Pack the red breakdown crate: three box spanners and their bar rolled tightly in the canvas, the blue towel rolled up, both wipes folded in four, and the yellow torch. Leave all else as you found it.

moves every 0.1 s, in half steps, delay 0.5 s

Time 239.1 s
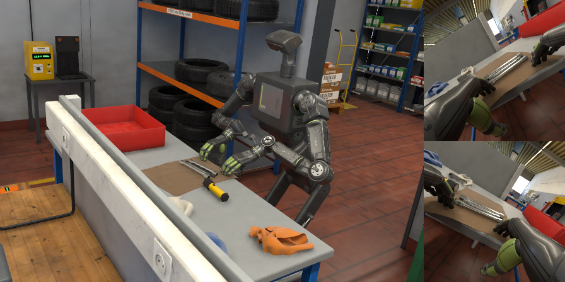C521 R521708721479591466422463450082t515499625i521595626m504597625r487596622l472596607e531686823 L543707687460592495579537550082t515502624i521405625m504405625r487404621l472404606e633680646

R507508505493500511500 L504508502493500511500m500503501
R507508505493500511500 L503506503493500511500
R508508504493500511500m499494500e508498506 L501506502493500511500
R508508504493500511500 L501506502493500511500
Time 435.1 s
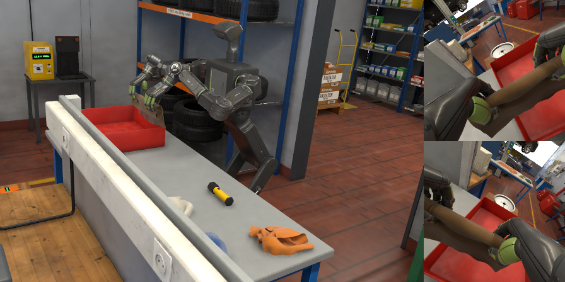C521 R421651769510599486417500445007t516540622i521564625m504560624r488558622l472560609e426634859 L443650737490598514583500555009t516462622i521438624m505438624r487438621l472437609e525635703

hold
B500499499
B500499500
B501498501
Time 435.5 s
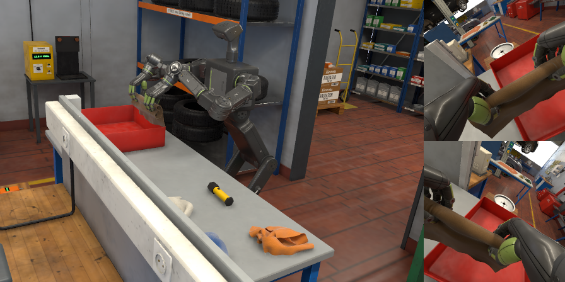C521 R421651770509599486417500445007t516540622i521564625m504560624r488558622l472560609e425634860 L442650737490598515583500555009t516462622i521438624m505438624r487438621l472437609e524635704

B501497500
B501496499
B500496500
B500495500
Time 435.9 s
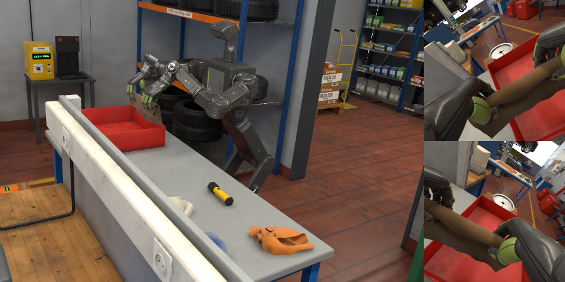C521 R418652773510598485417500445007t516540622i521564625m504560624r488558622l472560609e424634862 L439650741491599514583500555009t516462622i521438624m505438624r487438621l472437609e522635706

B501494500
B501494500
B501494500
B501493500
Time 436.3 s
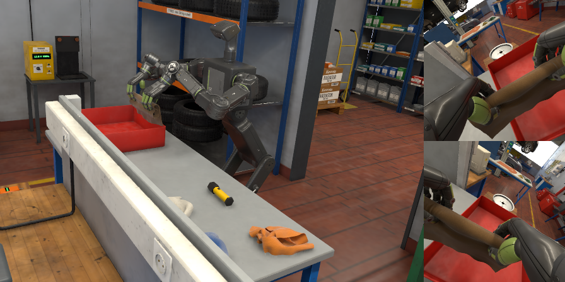C521 R418651773509599486417500445007t516540622i521564625m504560624r488558622l472560609e423634863 L439650741490598515583500555009t516462622i521438624m505438624r487438621l472437609e521635707

B502492500
B502491500
B501491500
B501491500
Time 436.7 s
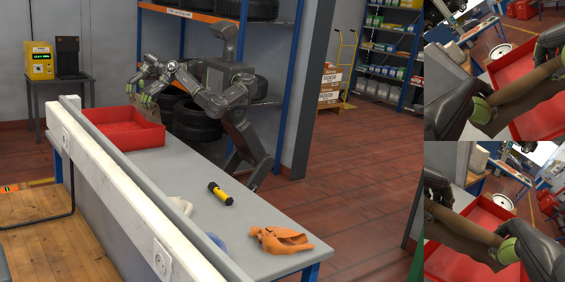C521 R416651775509599486417500445007t516540622i521564625m504560624r488558622l472560609e421634865 L438650743490598515583500555009t516462622i521438624m505438624r487438621l472437609e519635708

B501491500
B502490500
B502490500
B502490500
